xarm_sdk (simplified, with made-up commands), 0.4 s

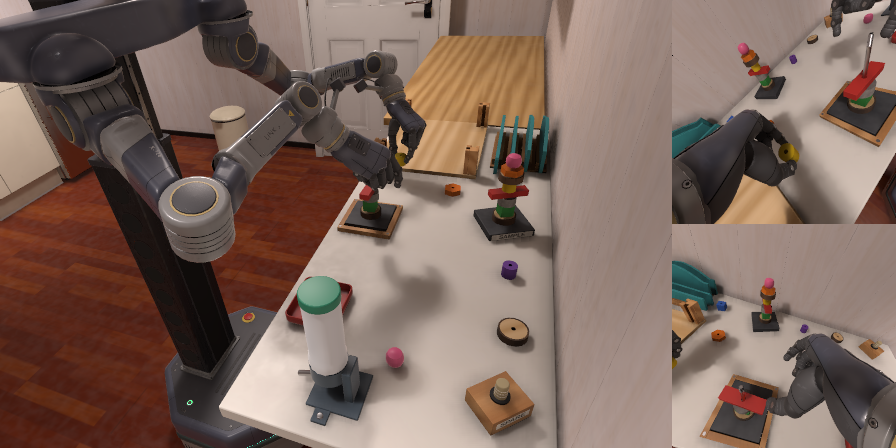R 486 55 145, 4 39 -92, 100 -10 0, 44, tips 15 7 124, 15 87 125, 6 44 74, -10 40 66, -22 39 60. L 479 283 82, -8 -17 -98, -91 42 0, 12, tips 16 -27 124, 15 -64 125, 7 -45 63, -10 -43 56, -22 -41 51. Base. Camera 719 -700 609, -33 74 -59, 93 36 -8
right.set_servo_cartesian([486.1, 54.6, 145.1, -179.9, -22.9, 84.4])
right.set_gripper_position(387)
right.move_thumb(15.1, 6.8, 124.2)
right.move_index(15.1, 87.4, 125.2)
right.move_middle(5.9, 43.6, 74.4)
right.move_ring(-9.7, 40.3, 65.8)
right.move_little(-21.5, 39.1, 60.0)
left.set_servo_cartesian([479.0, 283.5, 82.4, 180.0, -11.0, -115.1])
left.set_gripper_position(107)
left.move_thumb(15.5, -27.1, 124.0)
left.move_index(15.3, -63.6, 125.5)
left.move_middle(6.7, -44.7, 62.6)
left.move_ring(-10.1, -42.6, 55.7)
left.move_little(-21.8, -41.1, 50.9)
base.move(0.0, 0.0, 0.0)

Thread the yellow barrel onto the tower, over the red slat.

right.set_servo_cartesian([561.8, -8.9, 118.9, -179.7, -25.2, 76.1])
right.set_gripper_position(404)
right.move_thumb(15.2, 5.3, 124.1)
right.move_index(15.2, 88.4, 125.1)
right.move_middle(5.9, 44.2, 74.5)
right.move_ring(-10.5, 40.3, 65.8)
right.move_little(-21.4, 38.9, 59.3)
left.set_servo_cartesian([471.8, 237.1, 168.5, 179.9, -11.1, -115.1])
left.set_gripper_position(0)
left.move_thumb(16.5, -41.5, 120.1)
left.move_index(17.3, -50.1, 121.4)
left.move_middle(6.7, -45.1, 62.3)
left.move_ring(-10.2, -42.7, 55.4)
left.move_little(-21.4, -41.1, 51.1)
